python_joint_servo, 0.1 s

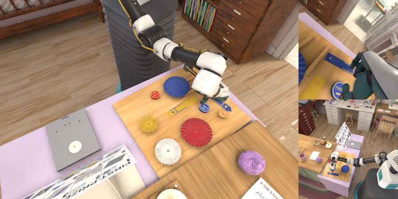R joints 52 5 61 41 -101 -72, 603 -171 53, -1 0 -100, 18 98 0, 25, tips 16 19 106, 16 75 108, 6 43 74, -10 40 66, -21 39 60. Torso joints 336. Base. Camera 733 -643 693, -41 37 -84, 70 72 -2
arm.servo_j([0.900, 0.085, 1.058, 0.713, -1.769, -1.253])
arm.gripper.move(0.025)
arm.move_thumb(0.016, 0.019, 0.106)
arm.move_index(0.016, 0.075, 0.108)
arm.move_middle(0.006, 0.043, 0.074)
arm.move_ring(-0.010, 0.040, 0.066)
arm.move_little(-0.021, 0.039, 0.060)
torso.move(0.336)
base.move(0.000, 0.000, 0.000)

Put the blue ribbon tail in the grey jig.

arm.servo_j([0.887, 0.087, 1.089, 0.716, -1.779, -1.243])
arm.move_index(0.017, 0.074, 0.107)
arm.move_middle(0.006, 0.043, 0.075)
arm.move_ring(-0.010, 0.040, 0.067)
base.move(0.020, -0.002, 0.073)
